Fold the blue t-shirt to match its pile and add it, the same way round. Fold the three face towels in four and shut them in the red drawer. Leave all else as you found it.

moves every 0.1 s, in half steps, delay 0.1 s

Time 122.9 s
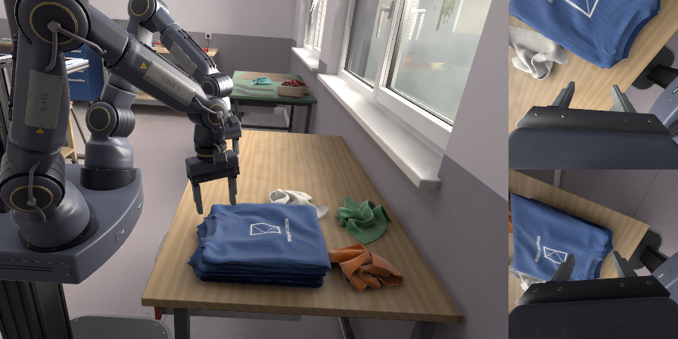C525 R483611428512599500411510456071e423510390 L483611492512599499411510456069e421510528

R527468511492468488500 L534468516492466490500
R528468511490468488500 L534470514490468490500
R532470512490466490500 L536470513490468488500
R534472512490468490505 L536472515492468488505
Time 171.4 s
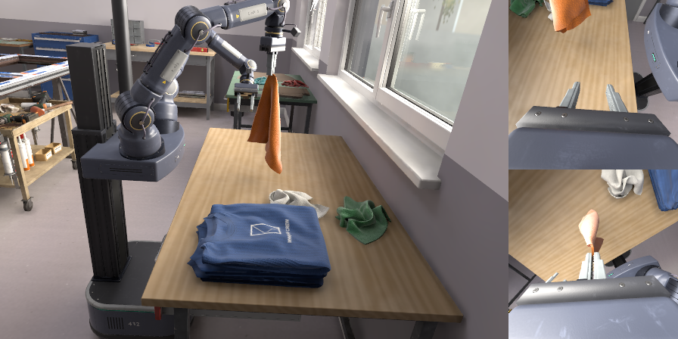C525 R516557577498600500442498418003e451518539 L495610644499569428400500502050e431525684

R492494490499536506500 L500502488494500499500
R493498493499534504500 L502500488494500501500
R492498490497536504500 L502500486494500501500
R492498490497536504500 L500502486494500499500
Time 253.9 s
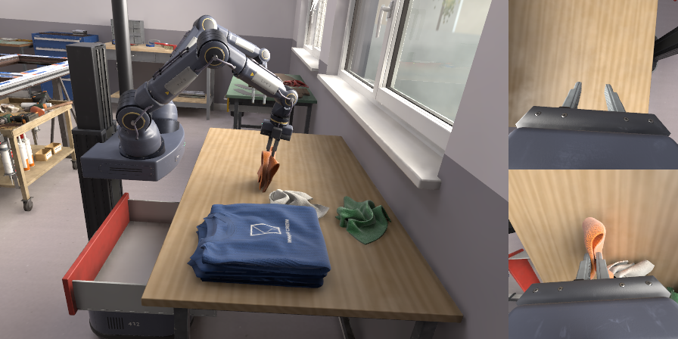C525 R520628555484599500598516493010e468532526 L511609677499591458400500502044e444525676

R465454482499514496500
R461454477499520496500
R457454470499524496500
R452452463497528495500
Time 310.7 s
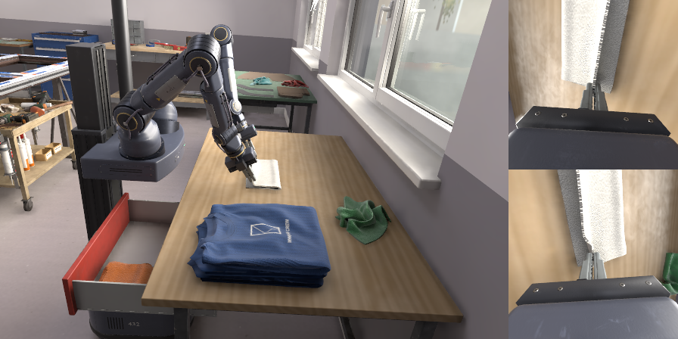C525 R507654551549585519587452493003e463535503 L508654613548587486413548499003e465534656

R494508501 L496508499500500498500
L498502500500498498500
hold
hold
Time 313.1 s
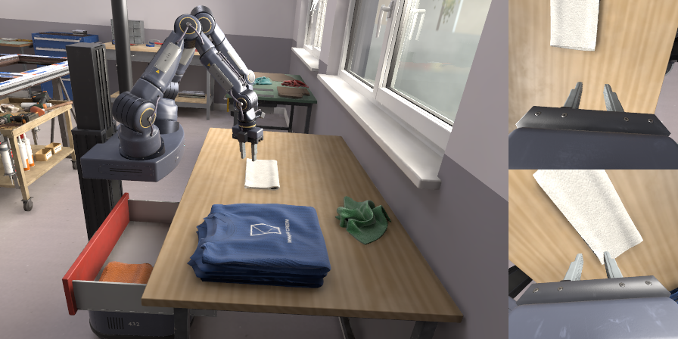C525 R502636564510599507583496444039e441525576 L498630638508597475400508501040e448517622

R518498546499536504500 L509464561493500503500e512504535
R516500548497534504500 L511466561493500503500
R515502551497534504500 L513468561493500505500
R517504554497534504500 L513468561493500505503
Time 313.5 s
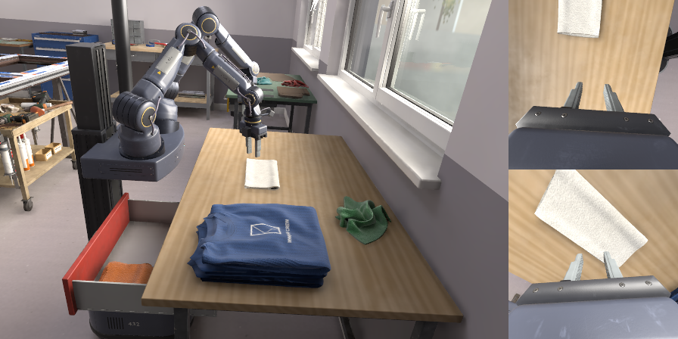C525 R507636575508600503565497424039e439532587 L501622652505595471400505501040e450517630

R516504556498536502500 L513468561493500503500
R514504555498536502500e495546538 L512470557495502503500e521518532
R514504555498536502500e498548536 L513472551495502503500e523522529
R513508555497534504500e503546529 L512476545493500503500e523522529
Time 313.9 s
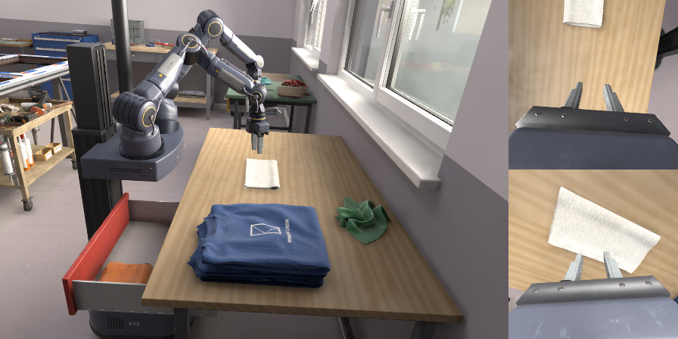C525 R511637587506600499542497409039e438541596 L505616665501594466400502502043e454520638

R513510553497532504500e508544524 L512480537493500503500
R513510553496532501497 L511484530494500501500
R511518553494528501497 L510486524494500501500
R509526552493526503500 L507486519496500501500
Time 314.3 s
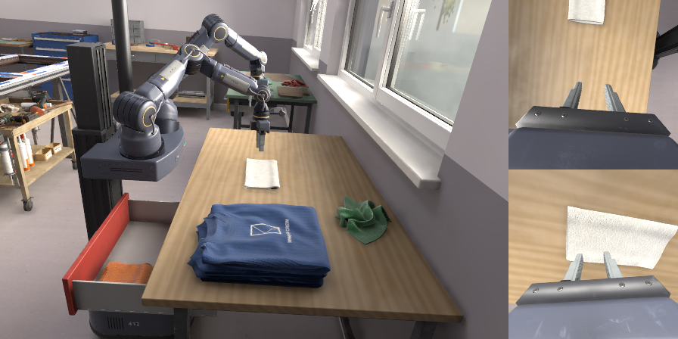C525 R514639600503600494519494402039e439551602 L508612674500592461400500502043e458524644

R511534551493524503500 L507488516496500499500
R512536549492524501500 L506492511494500499500
R506526534494516501500 L503494507
hold
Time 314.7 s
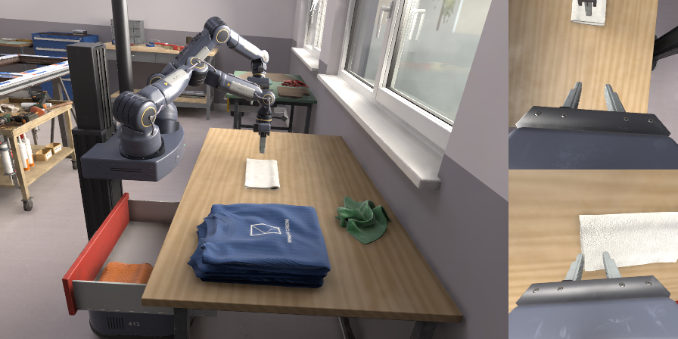C525 R517647611500599487502487401036e443563604 L510610677499591458400500502043e460526648

R498500500502502498500
hold
hold
hold
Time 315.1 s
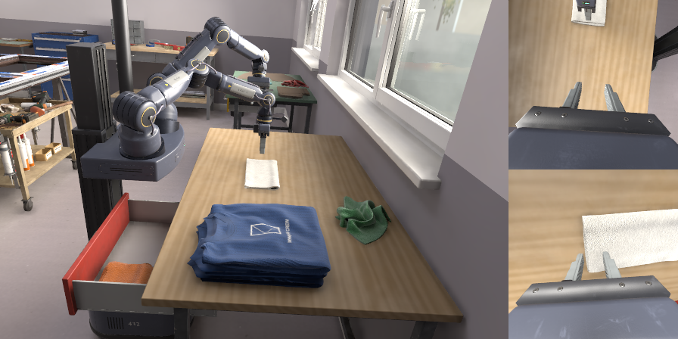C525 R517647612500599488500488401036e443565605 L510610677499591458400500502043e460526649

hold
R499498496 L498498498
L499498496
R499498496
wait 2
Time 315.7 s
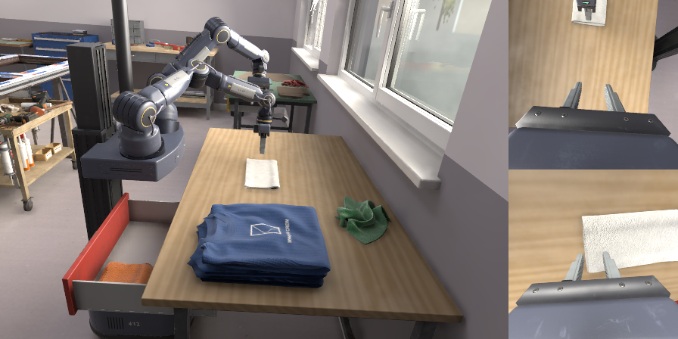C525 R517647611500599488500488401036e443565605 L510610677499591458400500502043e460526649

R494508497500500500503
R492516499498502500505e499518506
R488526498e496524509
R488530498498502500500
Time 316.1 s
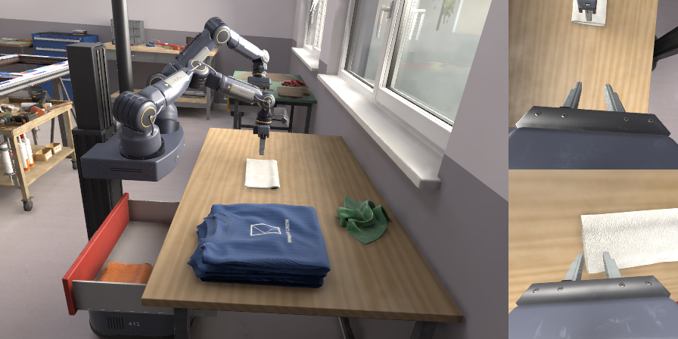C525 R516649611500599487499487401041e443566605 L510610677499591458400500502043e460527649

R492528499
R498524500
R498520498
R498516498
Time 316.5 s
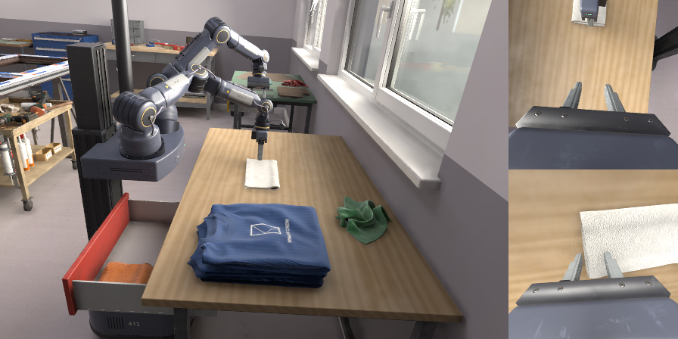C525 R515656611500599486498486401041e443570606 L510610677499591458400500502043e460527649

R498512498
hold
R498502498
hold
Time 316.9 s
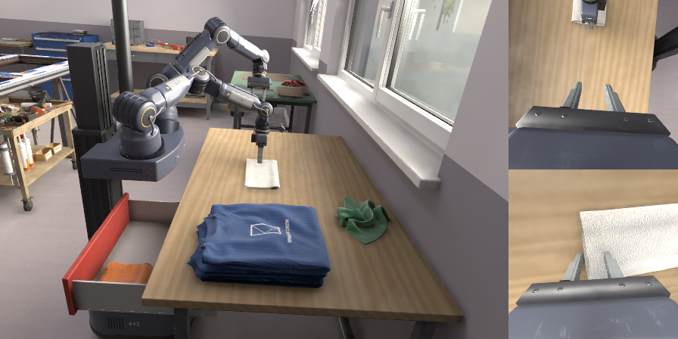C525 R515659611499599486499486401041e443571606 L510610677499591458400500502043e460527649

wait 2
R499498496498500500493
R499498494498500500490
R497500493498500500490
R497500493498500500490
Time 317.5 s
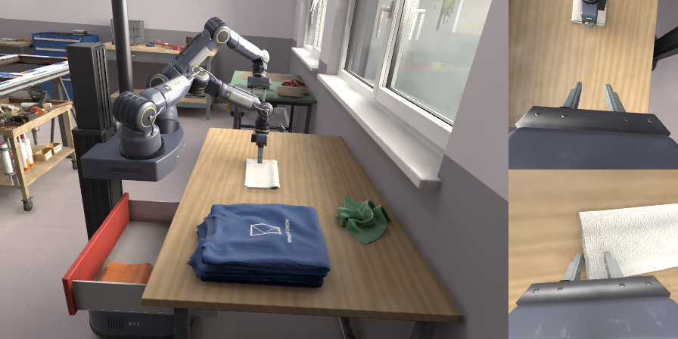C525 R515659611499599485498485401041e443572606 L510610677499591458400500502043e460527649

R497500493498500500490
R499500494500500500490
R499500494500500500495
R499500494498500500490
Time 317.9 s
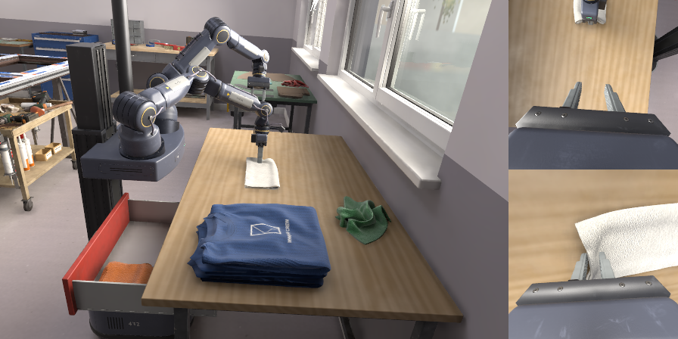C525 R515659610500599484498484401022e443572607 L510610677499591458400500502043e460527649

R499500494
R497502493498500500494
R497502491
R497502493
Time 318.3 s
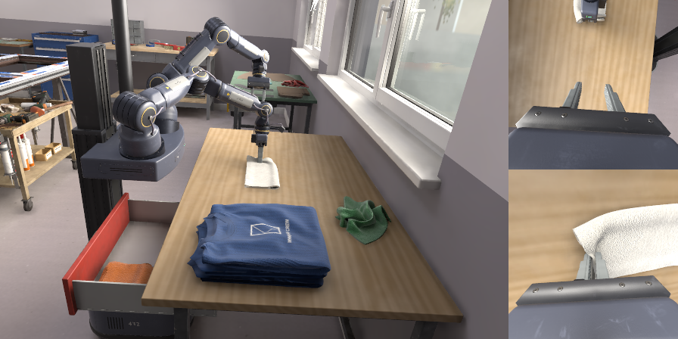C525 R515658609500598482498482402008e443572607 L510610677499591458400500502043e460527649

R497502491498500500500
R497504491
hold
hold
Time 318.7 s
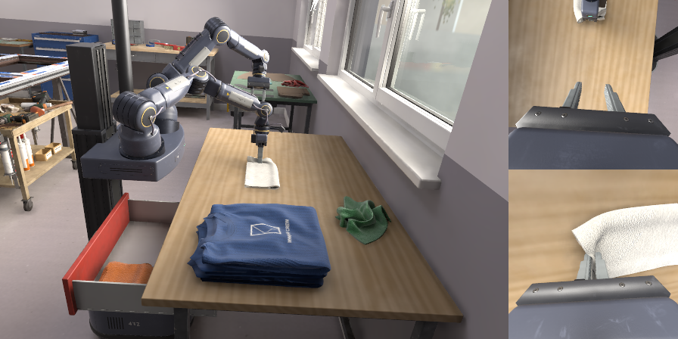C525 R515658608500598481498481402008e443572607 L510610677499591458400500502043e460527649

hold
R499492494504500501500
R497480491508500501500
R498466489512500500500e497468493
R498456487514500499500e496460491
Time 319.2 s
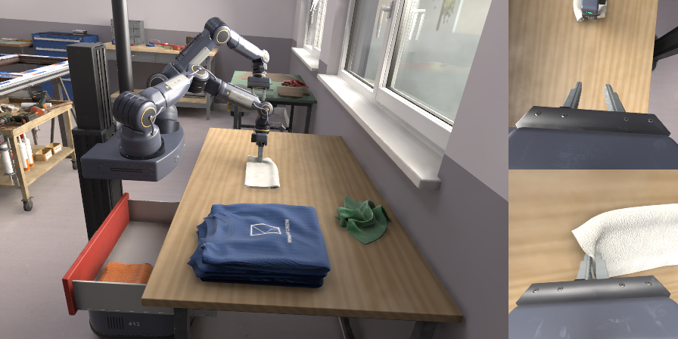C525 R515657607499599484498484401008e443569606 L510610677499591458400500502043e460527649

R499452484516500499500e499452486
R498458479518500501500e503454482
R499460473518500501500e504452478
R498460467518500499500 L498498498
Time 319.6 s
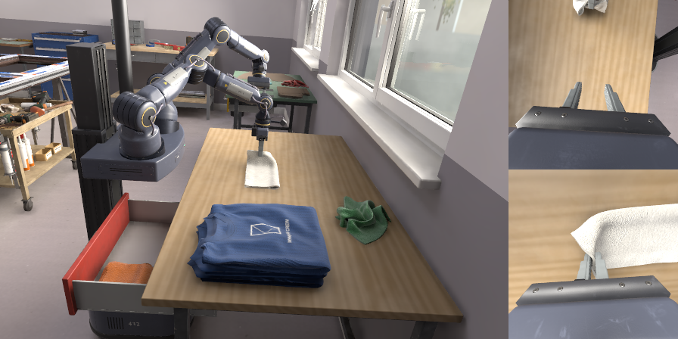C525 R515648604500600496498496400008e442560603 L510610677499591458400500502043e460527649

R496462465518500499500
R499466461516500501500
R499472459516500501500
R497478459516500501500
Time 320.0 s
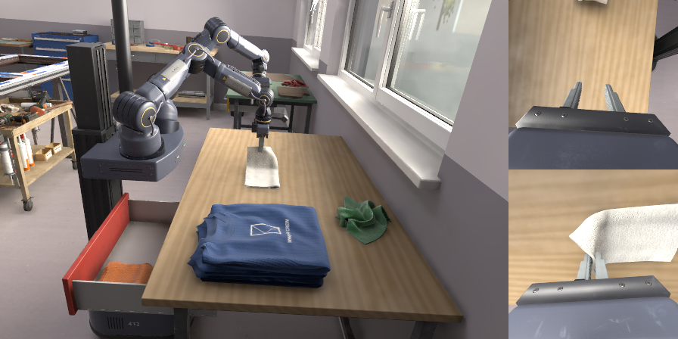C525 R515640596500600509498509400008e443548597 L510610677499591458400500502043e460527649

R497482459516500501500
R498484455516500499500e518474467
R499486451516500499500
R499490451514500500500
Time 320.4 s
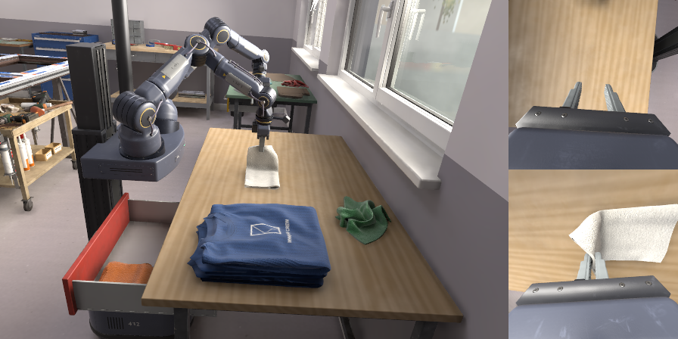C525 R514636588500598521499521402008e447541589 L510610677499591458400500502043e460527649

R498494453514500500500
R498498453516500501500
R496502453516500499500
R496508453516500499500e532496459
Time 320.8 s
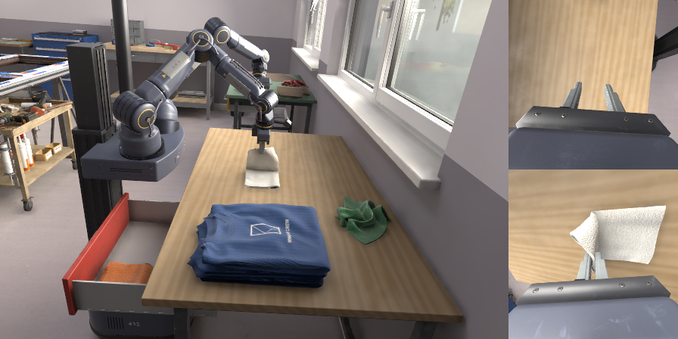C525 R514635577500595532498532405008e452536580 L510610677499591458400500502043e460527649

R498514455516500501500
R498518455516500501500
R500518457514500499500
R499520459514500499500
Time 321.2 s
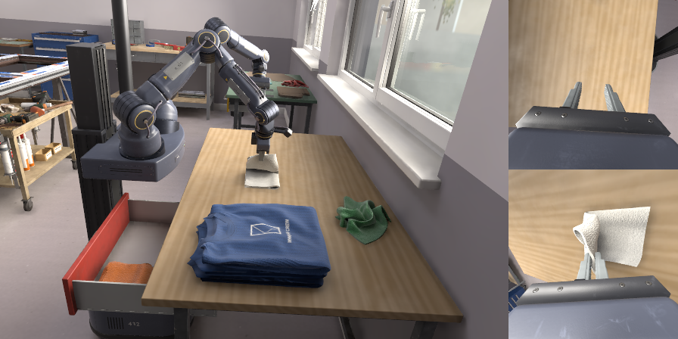C525 R514638566500589545499545411008e461536567 L510610677499591458400500502043e460527649

R496526463514500500500
R496530465514500500500
R499526473510500500500e532524471
R499520482508500499500e523522484
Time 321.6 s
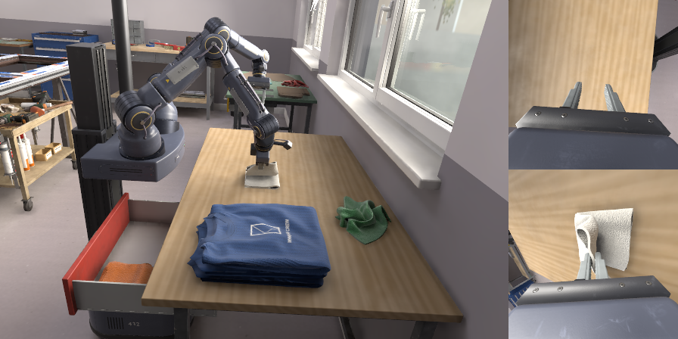C525 R514644559501584554499554416007e469539559 L510610677499591458400500502043e460527649

R497510491
hold
hold
hold
hold
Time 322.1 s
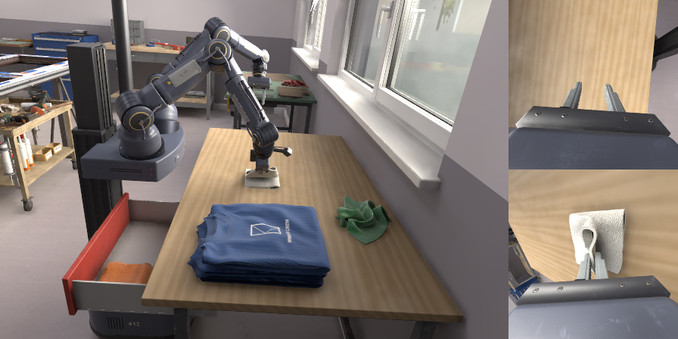C525 R514646557501583556499556417007e470541558 L510610677499591458400500502043e460527649

hold
R499504496
R499510492502500500500
R500516490504500501500
R498518487506500499500
R498522487
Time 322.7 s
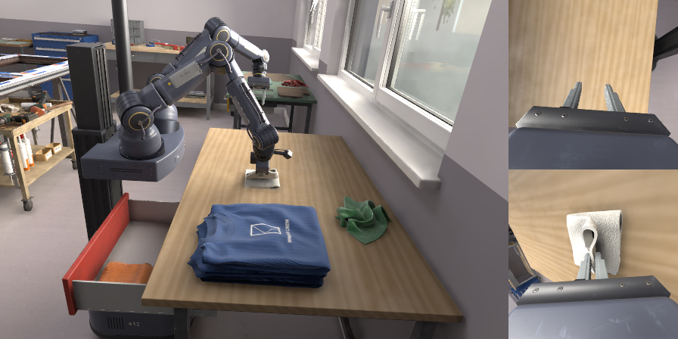C525 R514648556500582557499557418007e472543556 L510610677499591458400500502043e460527649

R500522490
R499518492
R499512494
R499506496
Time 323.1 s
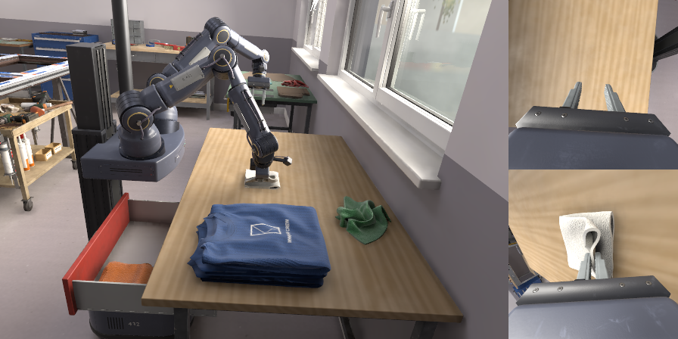C525 R514653554501581558499558419007e475546553 L510610677499591458400500502043e460527649

hold
hold
R499496496496500501510
R499494492488500500523
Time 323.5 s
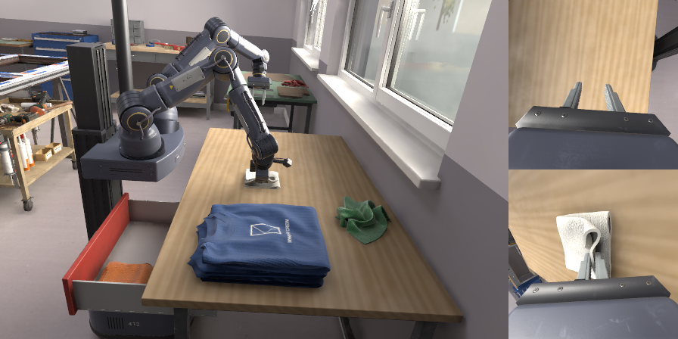C525 R514654554501581558499558419008e475547553 L510610677499591458400500502043e460527649

R499494482478500500500
R497496471467500500526e479494549
R496496465464500500500e478500557
R498492465465498500511e476502553
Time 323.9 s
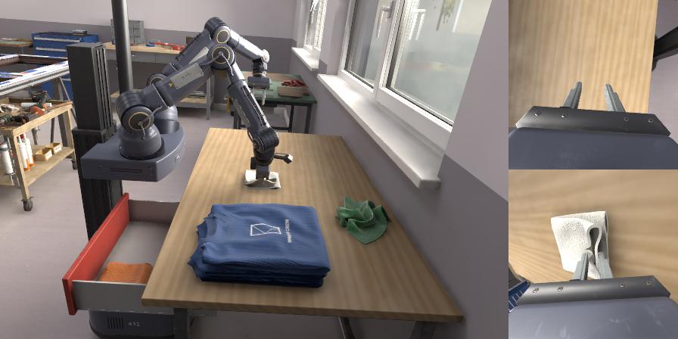C525 R514653550500589545499545411025e472545560 L510610677499591458400500502043e460527649

R500474478470490497500e472494546
R503456492475482493500e466484543
R504452503481474495500
R505464507486470498503
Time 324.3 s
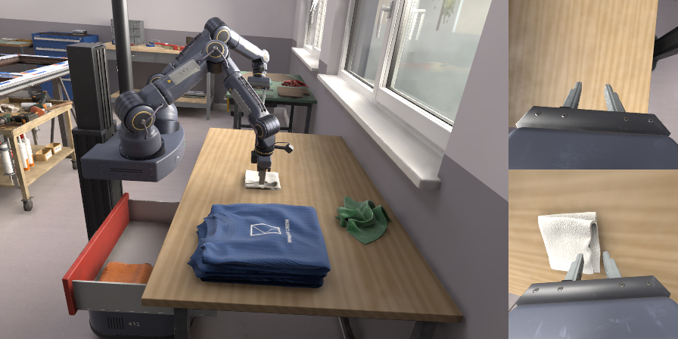C525 R515648545500597523506523403036e466543570 L510610677499591458400500502043e460527649

R507474507492466501500
R508482512496464501500
R507484516498464502500
R509486518498464502500e501508506
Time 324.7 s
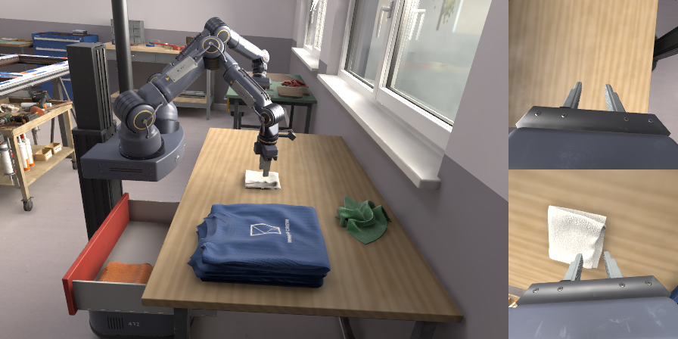C525 R516642547496599515530516406039e463541573 L510610677499591458400500502043e460527649

R509488518498466502500e503510507
R511490518498464502503e505510505
R511490518498464502500e506510503
R511492516498464502504e506510501
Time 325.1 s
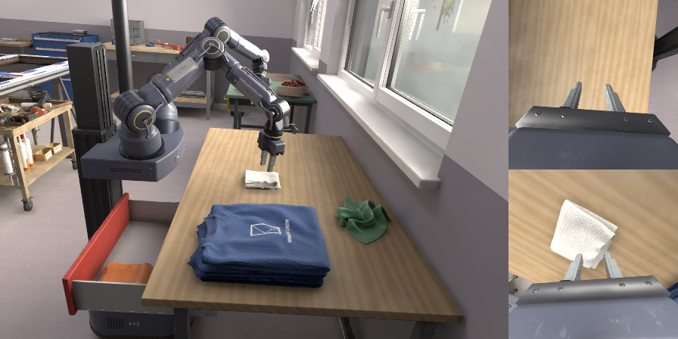C525 R519639552491599512554515417039e463542574 L510610677499591458400500502043e460527649

R511494516498464502500e506510501
R509496516500464502500e508512501
R509498516500464502500
R510500514502464502500
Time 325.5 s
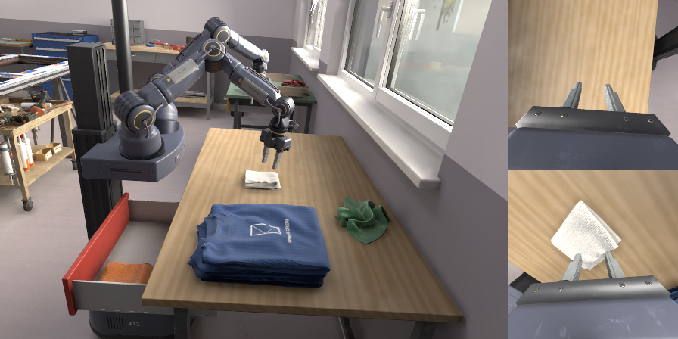C525 R522638556487599507574515435043e464544574 L510610677499591458400500502043e460527649

R508502514503464505500
R506506511503466505503
R506510511505466505500
R508512512505464505500
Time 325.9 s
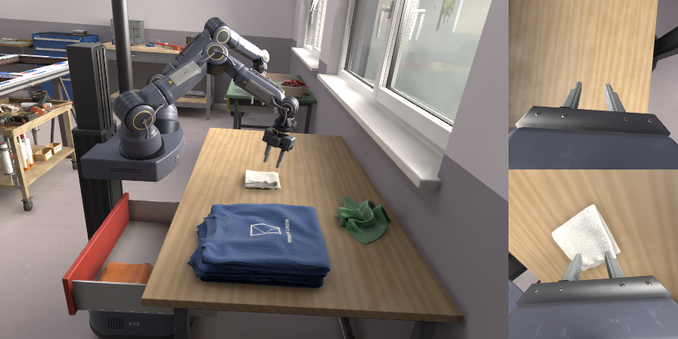C525 R524639559482598504588518457043e466546573 L510610677499591458400500502043e460527649

R506516511505466507500e519528497
R506518511503466507500e518532499
R506520509505464505500e519530495
R507520507505466505500
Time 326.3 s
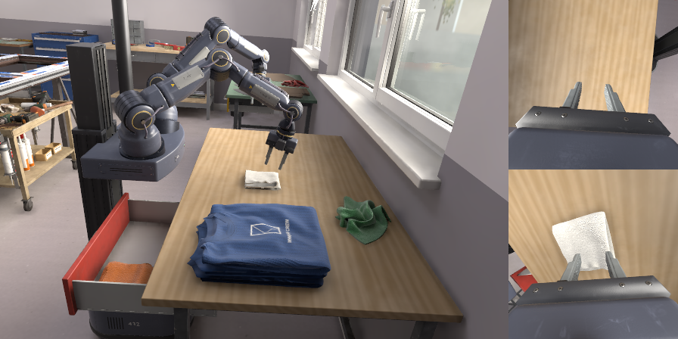C525 R526642562476597502596524482046e470551572 L510610677499591458400500502043e460527649

R503512505502480502500
hold
hold
hold
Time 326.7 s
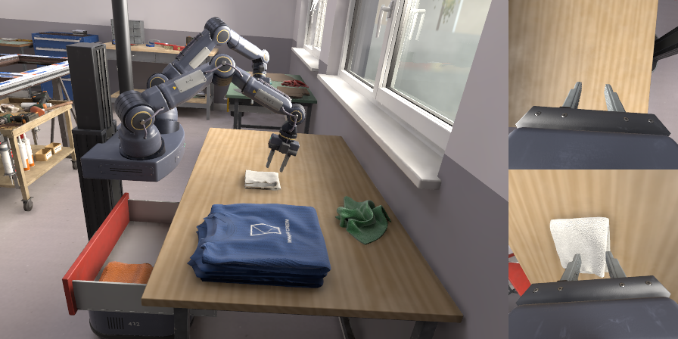C525 R527645563474597500597526499046e472555572 L510610677499591458400500502043e460527649

R501506494
R504514489
R505522485
R507526485
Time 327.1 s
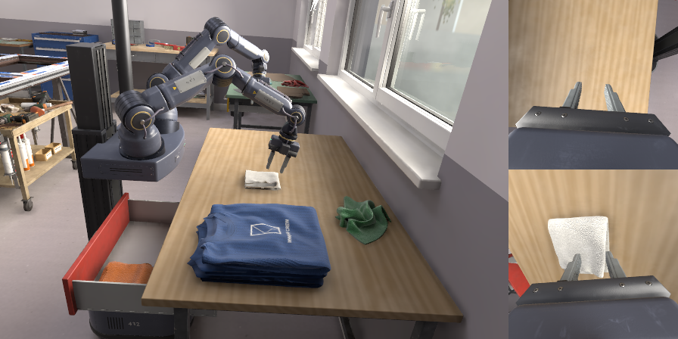C525 R528647562474597500597526498046e473556571 L510610677499591458400500502043e460527649

R504526489
R501522494
R499520496
R498520498
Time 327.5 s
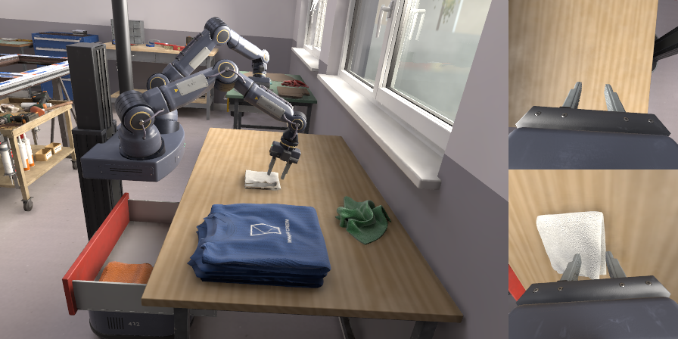C525 R529652560474597500597526498046e475559569 L510610677499591458400500502043e460527649

R498518498
R498514500
R498512500
R498508498
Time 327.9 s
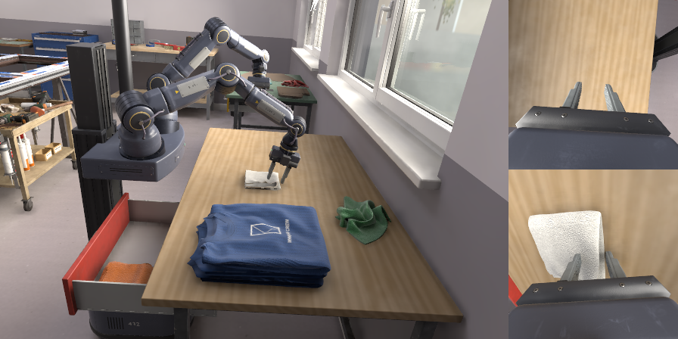C525 R529657560474597500597526498047e476562569 L510610677499591458400500502043e460527649

hold
hold
hold
R496500499502500502494
R494500499502500502490
